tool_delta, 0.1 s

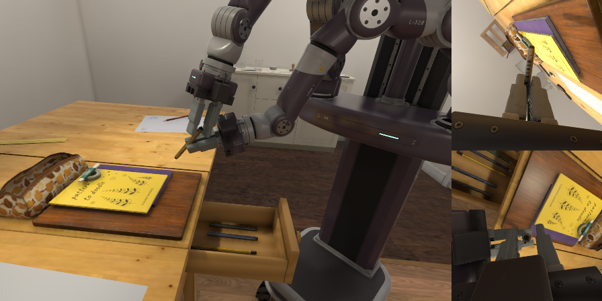R -49 195 512, -27 96 -12, -81 -29 -52, 28. L -70 246 540, -95 28 -14, 29 58 -77, 10. Camera 492, 2 43 90, 100 -6 0

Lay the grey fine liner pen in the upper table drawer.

R502500492500500500500 L500500500500500500490
